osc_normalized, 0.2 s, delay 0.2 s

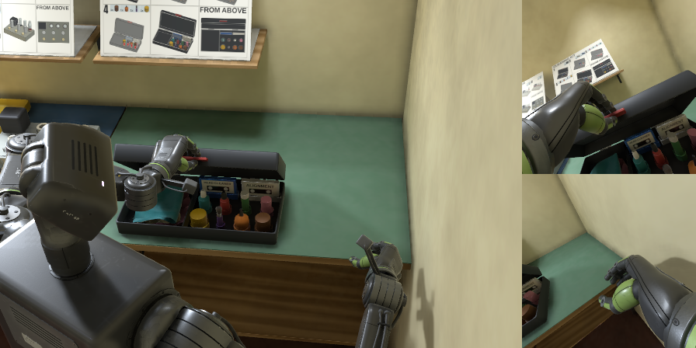R 567 -243 906, 30 76 -57, 93 -36 1, 32, tips 15 23 124, 21 71 125, 4 71 125, -13 71 121, -28 73 109. L 524 193 1035, 72 9 -69, -64 -32 -70, 3, tips 15 -34 124, 21 -52 126, 4 -53 125, -13 -55 121, -28 -49 109. Base. Camera -350 -648 1953, 62 46 -63, 57 -82 -4

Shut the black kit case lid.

[0.000, 0.000, 0.000, 0.000, 0.000, 0.000, 0.33, 0.000, 0.000, 0.000, 0.000, 0.000, 0.000, 0.000, 0.000, 0.000, 0.000, 0.000, 0.000, 0.000, 0.000, 0.000, -0.060, -0.036, -0.072, 0.046, -0.105, -0.002, 1.00, -0.003, 0.015, 0.005, 0.000, 0.000, 0.000, 0.000, 0.000, 0.000, 0.000, 0.000, 0.000, 0.000, 0.000, 0.000, 0.000, 0.000, 0.000]
